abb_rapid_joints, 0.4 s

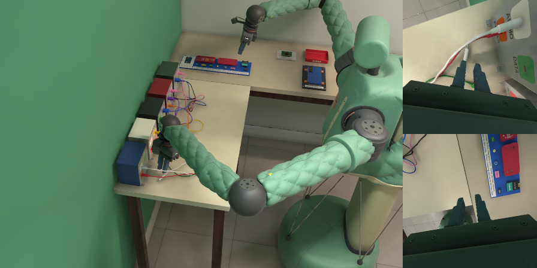R joints 129 81 -116 131 -90 85 -130, 590 -423 201, 26 0 -96, -2 -100 0, 23. L joints 96 46 -103 99 -102 86 -67, 836 281 39, 14 23 -96, 85 -53 0, 17. Torso joints 540. Base. Camera 492 1458 1366, 11 -72 -68, -99 -16 1
T_ROB_R: MoveAbsJ [128.6,80.9,-115.9,130.7,-89.6,85.4,-129.6], vmax, fine, tool0;
T_ROB_R: g_MoveTo 22.9;
T_ROB_L: MoveAbsJ [95.9,46.0,-102.8,99.4,-101.9,86.4,-67.2], vmax, fine, tool0;
T_ROB_L: g_MoveTo 16.9;
Set_torso [539.9];
Set_base [0.0,0.0,0.0];

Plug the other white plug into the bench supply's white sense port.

T_ROB_R: MoveAbsJ [128.5,80.9,-115.9,130.6,-89.6,85.4,-129.7], vmax, fine, tool0;
T_ROB_L: MoveAbsJ [94.5,47.5,-103.3,99.5,-103.6,84.3,-68.9], vmax, fine, tool0;
Set_base [0.2,0.0,0.0];
